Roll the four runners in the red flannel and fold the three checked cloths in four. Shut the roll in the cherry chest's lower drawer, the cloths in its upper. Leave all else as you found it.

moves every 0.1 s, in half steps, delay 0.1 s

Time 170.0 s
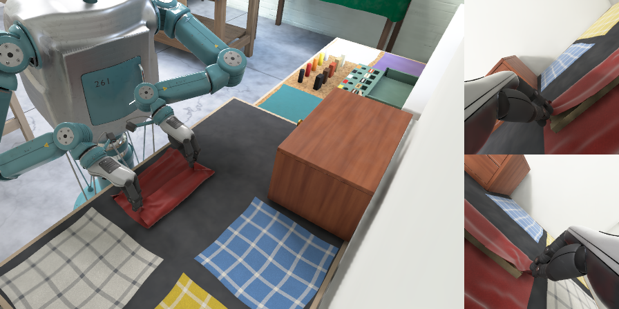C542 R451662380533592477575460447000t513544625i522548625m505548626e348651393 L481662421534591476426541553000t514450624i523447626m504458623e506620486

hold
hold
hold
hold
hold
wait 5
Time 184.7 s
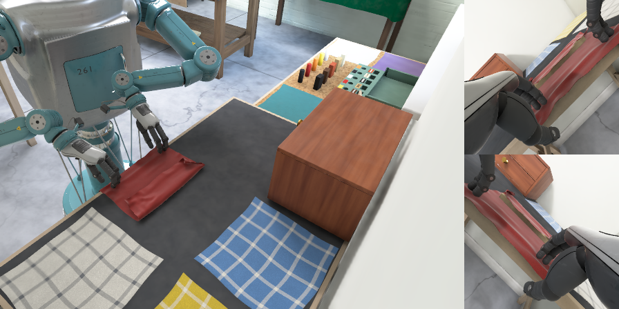C542 R424671407530594484583466457044t515517624i521577625m504577625e318649414 L450671446525594476432534564044t515483624i521424625m504423625e486628506

R501494498 L503494499
hold
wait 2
R502500501t500494501i500506501m500506500 Lt500506500i500494500m500494500
Rt500489501i500511501m500511500 Lt500511500i500489500m500489500
Rt500490500i500509500
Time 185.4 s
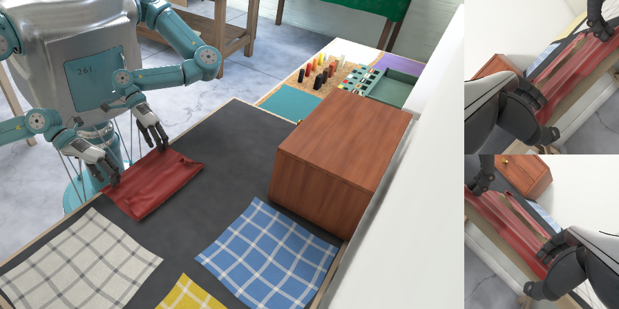C542 R424670407530594484584466457047t515516624i521578625m504578625e318649413 L451670446525594476432534565046t515484625i521423625m504422625e486628506

hold
hold
hold
hold
R503500499 L501500498
R504500499
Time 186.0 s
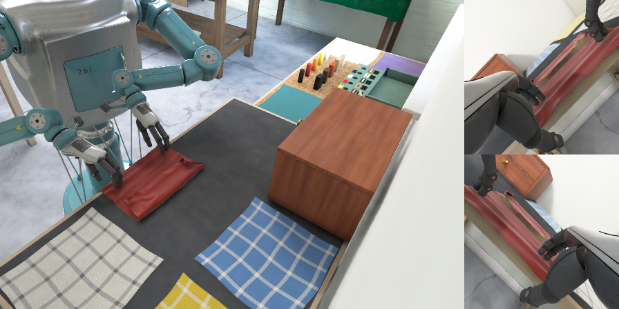C542 R424670407530594484583466457066t515506624i521587625m504587625e318649413 L451670446525594476432534565066t515494625i521413625m504413625e486628506

R504500501 L501500498
R504500501 L503500499
R504500501
L503500499
R502502501
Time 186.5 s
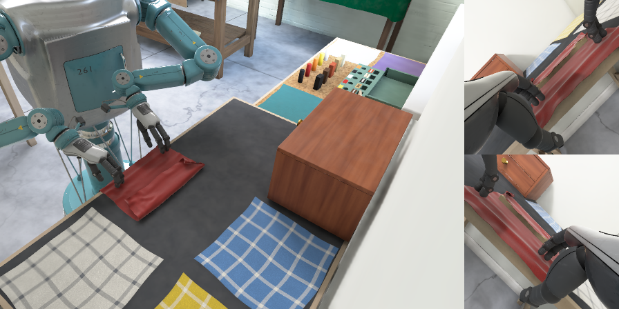C542 R425670408530594484584466457066t515506624i521587625m504587625e319650413 L451670445525594476432534565066t515494625i521413625m504413625e487628506

R504502501 L501502498
R504500501 L501502498
R504500501 L501500498
R504500501 L501500498
L503500499
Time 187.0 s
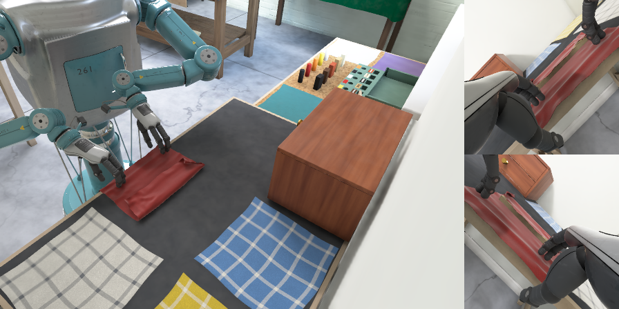C542 R426670408530594484583466457066t515506624i521587625m504587625e320650414 L451670445525594476432534565066t515494625i521413625m504413625e487628506

R502500501 L503502499
R504502499 L503502497
R507502498 L504502495
R508502496 L508502494
R509502493 L510502495
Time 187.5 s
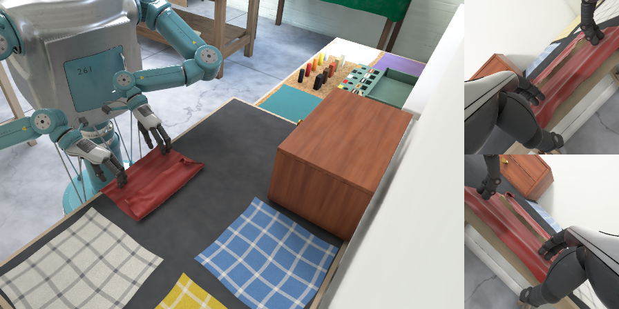C542 R427670408530594484584466457066t515506624i521587625m504587625e321651414 L452671444525594476432534565066t515494625i521413625m504413625e487628506

R512504491 L511502493
R512504491 L510502491
R511502493 L512502491
R511500493 L511502493
R511500493 L511502493
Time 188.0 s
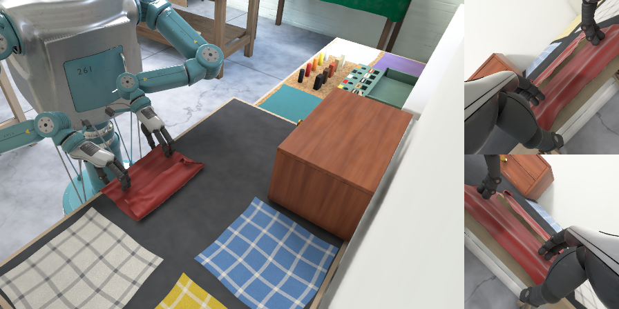C542 R430671405530594484584466457066t515506624i521587625m504587625e324652413 L455671442525594476432534564066t515494625i521413625m504413625e488627508

R512500491 L511500493
R511500493 L511498493
R510498495 L509498493e503490497
R506496496 L506498496
R501494498498500499500 L500494500
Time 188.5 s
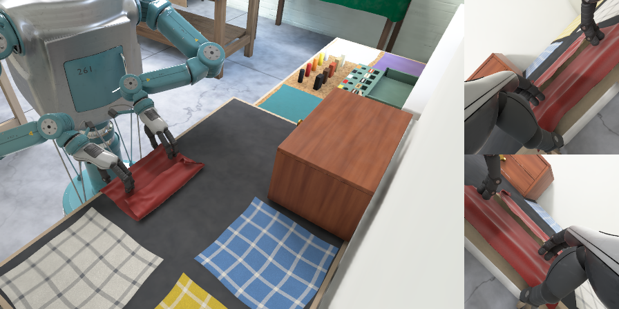C542 R433671404530594484584466457066t515506624i521587625m504587625e327652412 L458671440525594476432534564066t515494625i521413625m504413625e489626508

R497492501 L497492501
R495492502 L497492501
R496492501 L497492503
R497492501 L497490503
R499490502 L497490501
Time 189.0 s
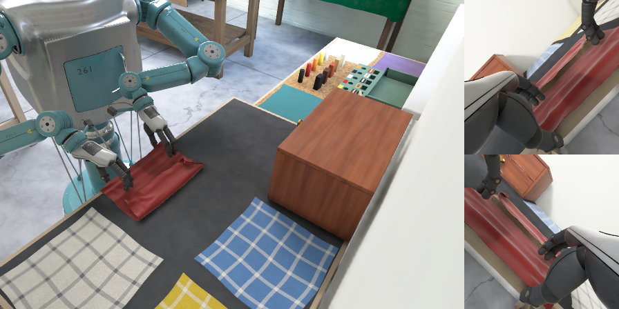C542 R432669404530594484583466457066t515506624i521587625m504587625e327652412 L457669441525594476432534565066t515494625i521413625m504413625e489625508

R499490502 L500490500
R500490500 L500490500
R501488498 L500490500
R503488499 L503490499
R505490498 L504490495
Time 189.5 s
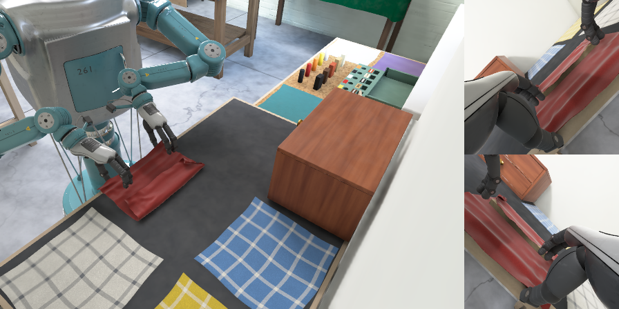C542 R432666404530594484583465457066t515506624i521587625m504587625e328652411 L457666441525594476432534564066t515494625i521413625m504413625e490624507

R508494496 L506492496
R506494494 L506492494
R506494494 L508494494
R508496494 L508496494
R510498495 L510498495
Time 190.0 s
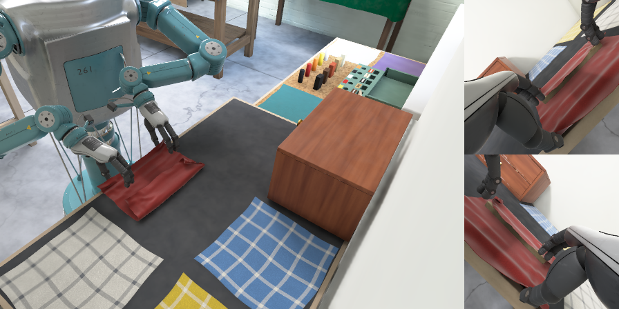C542 R434664403530594484583466457066t515506624i521587625m504587625e330651410 L459664439525594476432534565066t515494625i521413625m504413625e490622508

R508498494 L511498493
R508498494 L508498494
R506500496
R503500499 L503500499
hold
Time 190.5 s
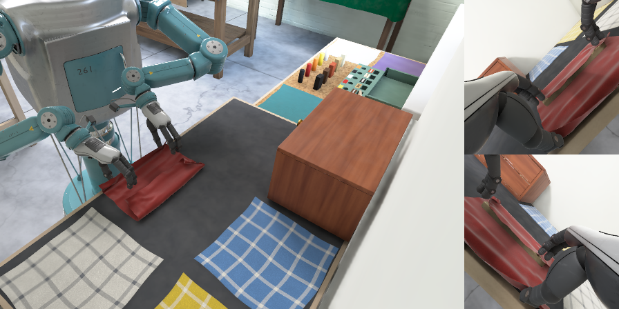C542 R436664401530594484583466457066t515506624i521587625m504587625e332652409 L461664438525594476432534565066t515494625i521413625m504413625e491622508

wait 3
Rt500506500i500495500m500495500 Lt500495500i500506500m500505500
R497502501 L497502501
R495502502t500506500i500495500m500495500 L497502503t500495500i500506500m500505500
Rt500504500i500495500m500495500 L497502503t500496500i500505500m500505500
R497502501t500504500i500495500m500495500 L497502503t500496500i500505500m500505500
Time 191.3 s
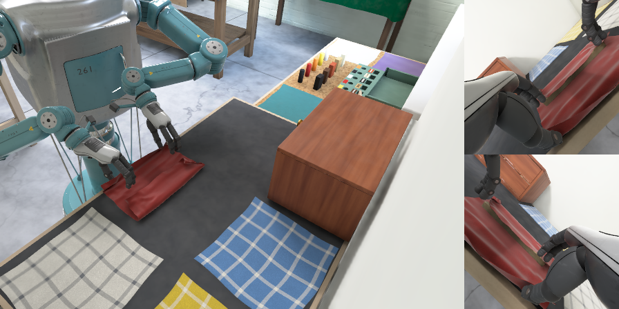C542 R435664402530594484583466457056t515512624i521582625m504583625e332652409 L460664438525594476432534565056t515489625i521419625m504418625e491622508

R496504501t500504500i500495500m500495500 L497502503t500496500i500505500m500505500
R495502502t500504500i500495500m500495500 L497502503t500496500i500505500m500505500e498496495
R496502501t500504500i500495500m500495500 L497502503t500496500i500505500m500505500
R497502501t500504500i500495500m500495500 L497502503t500496500i500504500m500505500
R497502501t500504500i500495500m500495500 L497502503t500496500i500504500m500505500
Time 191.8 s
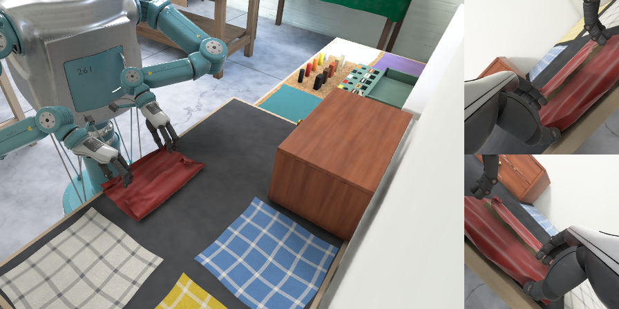C542 R434665402531594484583465457042t515517624i521574625m504575625e330652410 L460665439525594476432534564042t515483625i521427625m504425625e491622508

R495502502t500504500i500495500m500495500 L497502503t500495500i500504500m500505500
Rt500504500i500495500m500495500 L497502503t500495500i500504500m500505500
R496502501t500504500i500495500m500495500 L497502503t500495500i500504500m500505500
R497502503t500505500i500495500m500495500 L497502503t500495500i500504500m500505500
R497502503t500505500i500495500m500494500 L497502503t500495500i500504500m500505500
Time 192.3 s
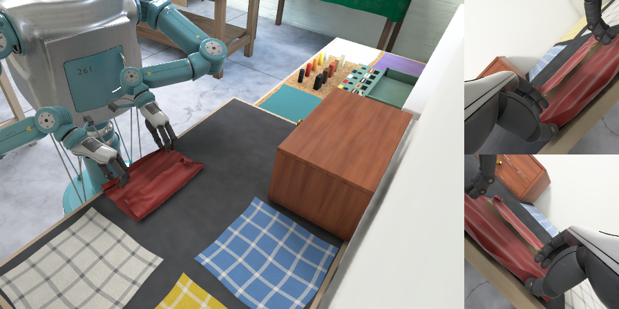C542 R433665403530594484583466457028t515523624i521567625m504567626e329651410 L459665440525594476432534565028t516477625i521433625m504433625e491622508

R497502503t500505500i500495500m500494500 L497502503t500495500i500504500m500505500
R496502501t500505500i500495500m500494500 Lt499495500i500504500m500505500
R496502501t500505500i500495500m500494500 L497500501t499495500i500504500m500505500
R497502503t500505500i500495500m500494500 L495502502t500495500i500505500m500505500
R497502503t500505500i500494500m500494500 L495502502t500494500i500505500m500505500
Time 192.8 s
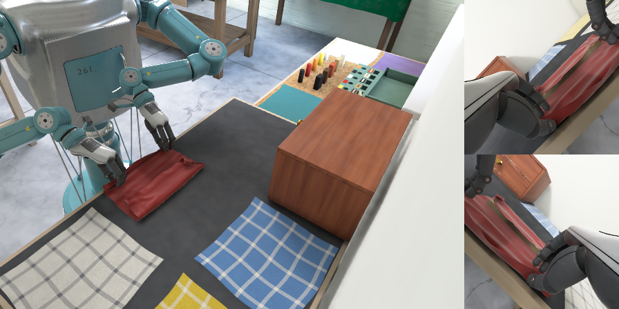C542 R432666403530594484583466457013t516531625i521559626m504558626e328651410 L458666441525594476432534565014t515469625i521439625m504441626e490623508

R497502503t500505500i500494500m500494500 L497502503t500494500i500505500m500505500
R496502501t500505500i500494500m500494500 L497502503t500494500i500505500m500506500
R496502501t499505500i500494499m500494500 L497502503t500494500i500505500m500506500
R497500501t499505500i500494499 L497502503t500494500i500505500m500506500
R497500501t500506499m500498499 L497502503t500493499i500506499
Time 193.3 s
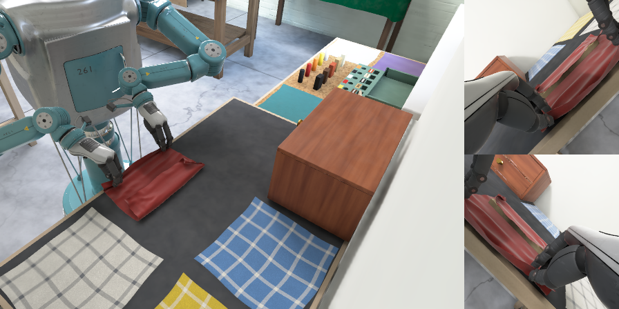C542 R431666404530594484583466457000t515537625i522551626m504548626e327651411 L457666441525594476432534565000t515461625i521447626m504450626e490624508

R497502503t500508499 L497502503t500493499i500506498m500503499
R497502501t501512496i498493497m500496497 Lt500492497i499506498m500504498
Rt502521492i497486495m501493496 Lt501482493i498512495m500507496
Rt503529486i497481491m501490494 Lt503472488i498518492m501510494
Rt504528487i499481491 Lt504470486i498519491m501510494
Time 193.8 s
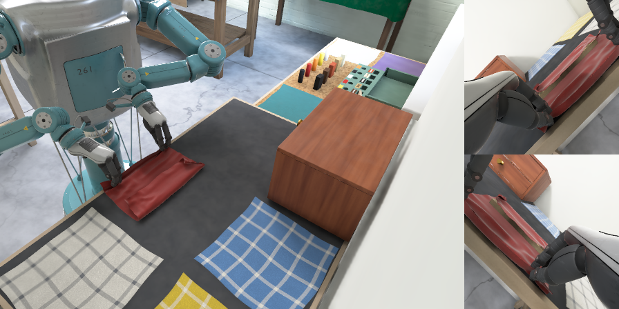C542 R431666404530594484583465457000t514539625i520550625m504547626e326651411 L456666442525594476432534565000t514461625i521449626m504452626e490624508

hold
hold
hold
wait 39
R500498500
R500494500502500501500 L503496499502500501500
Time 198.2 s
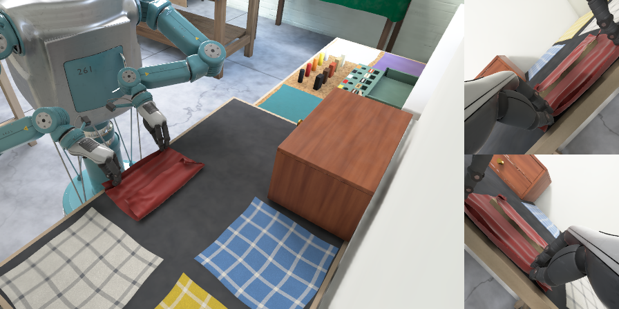C542 R431666404530594484583466457000t516539625i522550625m508548626e326651411 L457666442525594476432534565000t516460625i523450626m507451626e490624508

R503488499501500503500 L503488497
R506480496502500505500 L506478496505500504500
R506472496504498508500e526486473 L506470496506500506500
R508466494506498508500e532484471 L508468494506500506500
R509466493506500508500e538486475 L509468493506500506500
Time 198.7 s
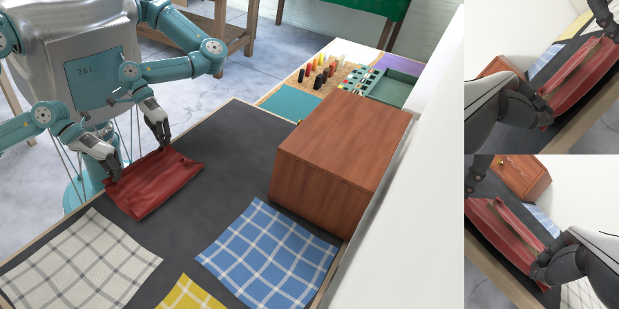C542 R431661403527595486585470457000t516539625i522550625m508548626e330650408 L458661441522596480431530566000t516460625i523450626m507451626e491622508

R515470488505502510500 L515468488507500509500
R520472486504500512500 L520470486507500509500
R525472483506500513500 L525472483509500510500e511472504
R528474482507500511500 L526474481509500510500e512472502
R528476482506500513500 L526474480509500510500
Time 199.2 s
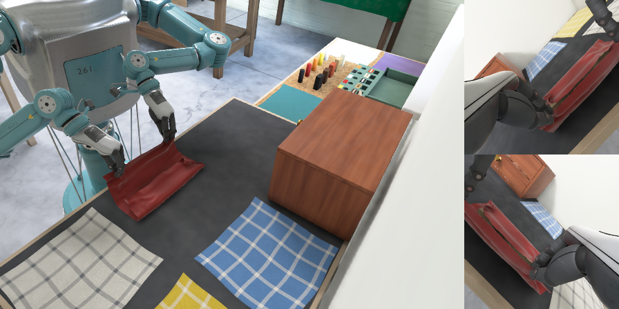C542 R436654400517598491587481455000t516539625i522550625m508548626e342646401 L462653438514598487429519567000t516460625i523450626m507451626e493616508

R528478480506500513500 L528478480509500512500
R531482479506500513500 L531484479509500512500
R531490479508500513500 L533490478511500512500
R533496478508500513500 L534496476511500512500
R534498476507500515500 L534500476511500510500
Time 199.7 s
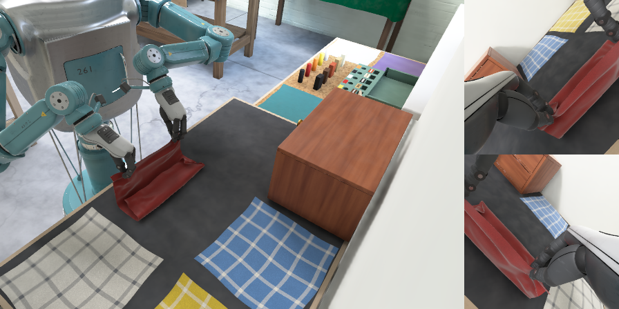C542 R443649395505600498589495454000t516539625i522550625m508548626e357641397 L470649433504600497427505568000t516460625i523450626m507451626e495611509

R536500477505500515500 L534502476511500510500
R534502476506500513500 L534502476511500512500
R533504478506500513500 L533504478511500512500
R531508479506500513500 L529508478509500512500e495490490
R528514480507500511500 L526514480507500509500
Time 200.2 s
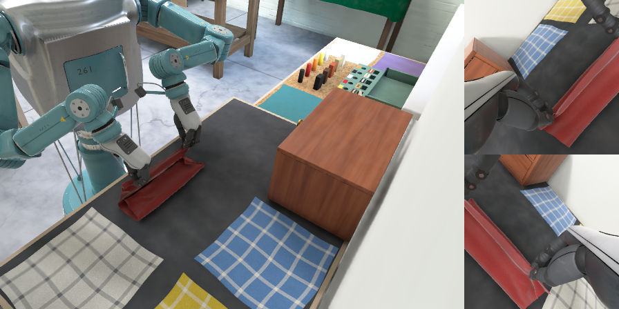C542 R452650389491600504589510455000t516539625i522550625m508548626e370635396 L478650427493599507428490568000t515460625i523450626m507451626e494609507

R525518483505500510500 L526518481508500507500
R522520485505500510500 L523520483507500509500
R523518483505500510500 L522520485507500509500
R523520483505500510500 L522520485507500509500
R522520485503500510500 L522520485508500507500
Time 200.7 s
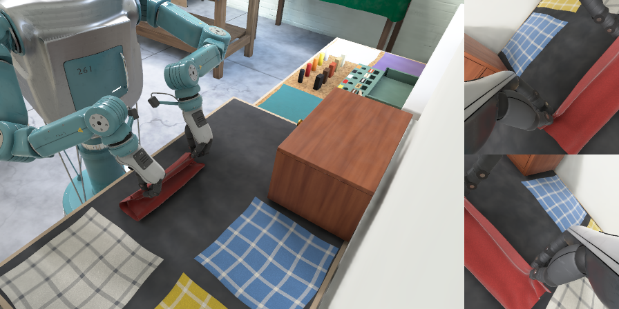C542 R458655384481598510587521456000t516539625i522550625m508548626e379631397 L484655422484598515429478567000t515460625i523450626m507451626e492609503

R522518486504500508500 L521520484506500506500
R519518488504500508500 L519518488506500506500
R515518488504500508500 L514518490506500506500
R512518491504500508500 L512518491504500506500
R511516493502502505500 L511516493504500506500
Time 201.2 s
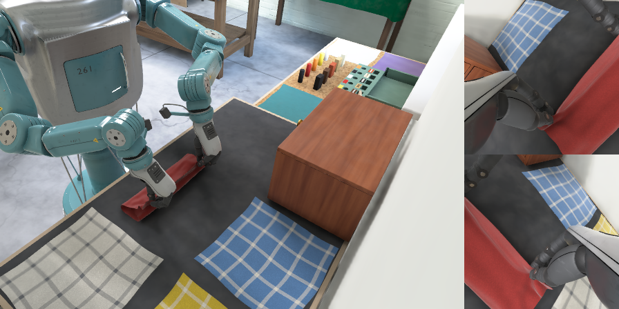C542 R463660381473595514585530457000t516539625i522550625m508548626e387627400 L489660419478595521431469565000t515460625i523450626m507451626e489610498

R510516495502500505500 L511516493504500506500
R511516493502500505500 L509516493505500504500
R511514493502500505500 L508516494503500503500
R506512494502500505500 L506512494503500503500
R503508497 L506508496
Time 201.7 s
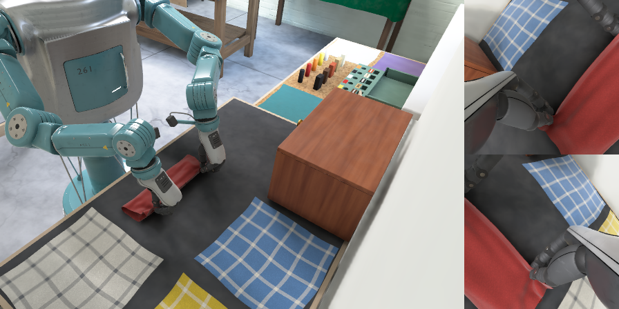C542 R465664379468593516583536457000t516539625i522550625m508548626e392623402 L491664417474593525432464564000t515460625i523450626m508451626e485610495

R503504499
L500500500500500500500
hold
hold
L502502501
R501502498 L503502499
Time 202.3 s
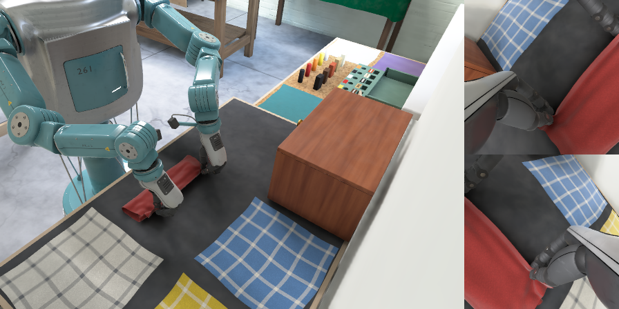C542 R466665379467593517583537458000t516539625i522550625m508548626e393623402 L492665417473593526433463564000t515460625i523450626m508451626e484610493

R503504499 L503504499
R503506499 L503504499
R503506497499500502500 L503506499
R503506497 L503506499
L503506499
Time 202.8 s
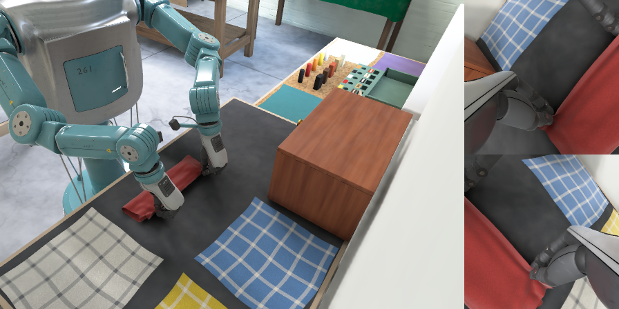C542 R466666379467593517582537457000t516539625i522550625m508548626e394622403 L492666417473593526433463564000t515460625i523450626m508451626e484611493

R503502499
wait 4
L502500501
Rm497490495 Lt503471487
Rt501519493i498491496m497496497 Lt502477490i497513494m497508495
Rt499489501i501518503m497516502 Lt501495497i498498499m497496498
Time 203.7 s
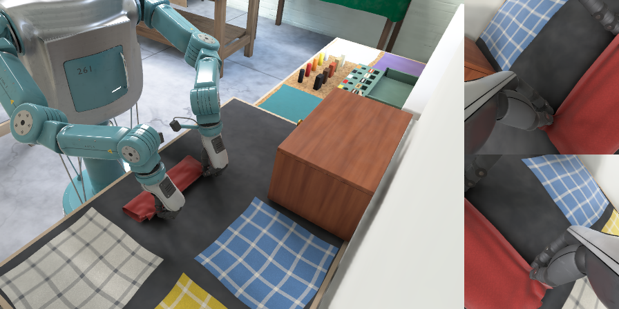C542 R466666378467593516583537457000t516539625i522550625m508548626e395622403 L493666417473593526433463564000t515460625i523450626m507451626e483611493

Rt499461501i501543502m499541503 Lt501512499i499486500m499483499
Rt500453500i500546500m499550500 Lt501517500i500481501m500484500
Ri500536497m499535497 L501500498t501518500i500483499m500484500
R501512498i499530494m498523496 Lt500509500i500492499m499492500
R501516498i499525493m499516497 Lt500502500i500499499m500497500
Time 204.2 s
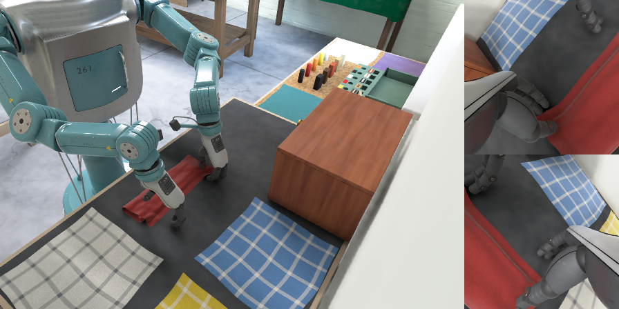C542 R467664379468593516583536457080t515496625i521588628m505593626e395621403 L493666417473593526432463564029t515475624i521431625m504432625e483611493

Ri499524493m499514498
Ri500520494
R499518497i500515495m499508499 L503500497
R501516498i501510496
R501514498i501505498m499507500 L505498498
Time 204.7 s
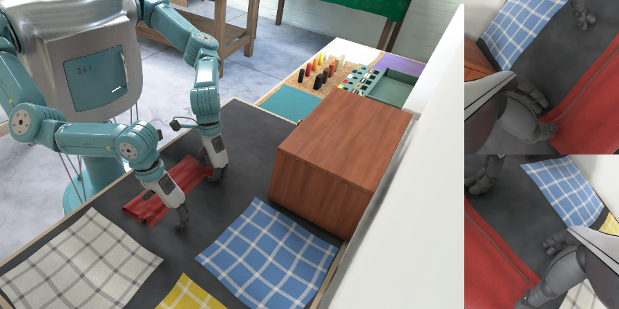C542 R467664378469594515584535457096t515493625i520610622m504602624e394622403 L493666417473593526432463564030t515476624i521431625m505431625e483611493

R501510496i501501500 L506494496
R504504495i501498501 L508490494
R505500493i500495502 L510488495
R506494494i500492503m500506501 L510488495
R504486495501502498500i500492503 L508484501497506497500
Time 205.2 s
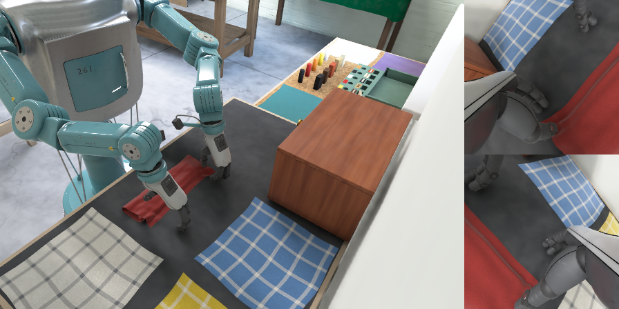C542 R468663377467593516583536457096t515493625i521608623m504604624e397619403 L495664416473593526433463564030t515476624i521431625m505431625e483609492

R499478502496502492500i500493502m500501501 L506478508492514493500
R495474507494504487500m500495500 L504474514488520492500
R493470508493504485500m500493500 L500474517486524491500
R490472509491504484500 L500476519485526488500e538496549
R492472512491506484500 L501476522485528488500
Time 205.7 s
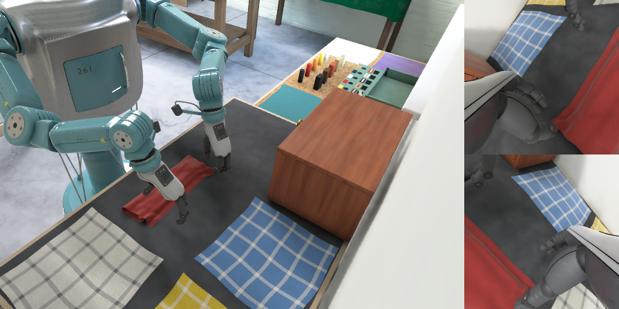C542 R468657378477597512585526454093t515493625i521600625m504602625e392622401 L496658418484597520441474577030t515476624i521431625m505431625e489609499

R493478514494504487500 L501480522487528493500
R494488517496504492500 L499490521489528496500
R497498520498502495500 L499498521490530499500
R498502523498502495500 L498504523489530500500
R498504525498502495500 L498504523489530500500
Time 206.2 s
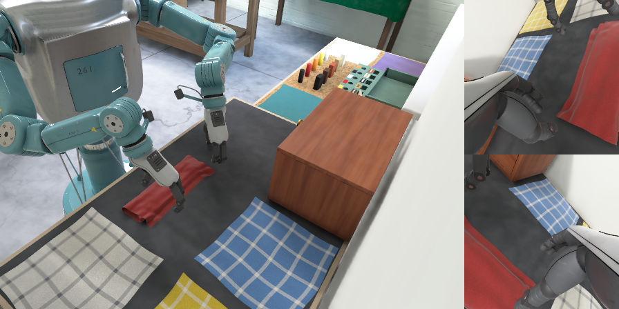C542 R467653382487599507585515450092t515493625i521600625m504601625e386628400 L496655424494599512463487592030t515476624i521431625m505431625e497610512

R498506525497502497500 L498504523491530501500
R498506523497502497500 L500504523491532501500
R498504523499502497500 L500506523490532503500
R498504525499504496500 L498506523490530503500
R498504525498502495500 L499504521489530500500
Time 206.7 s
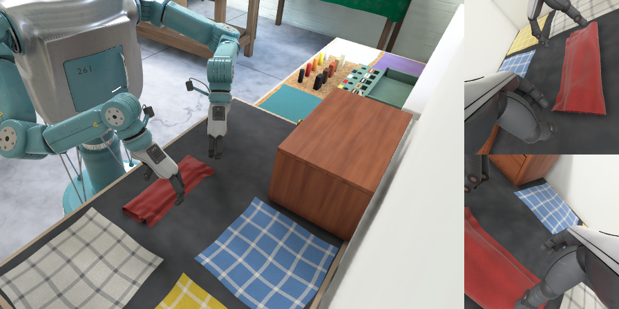C542 R467654388491599505584511447092t515493625i521600625m504601625e384632401 L496656429495600504491495600030t515476624i521431625m505431625e500613522

R498504525497502497500e492510499 L499504521489530500500
R498504525497502497500 L500504523491530501500
R498504523499502497500 L500506523491530501500e505504527
R498504523499502496500 L498504523489532500500
R498504525498502495500 L498504523489532500500
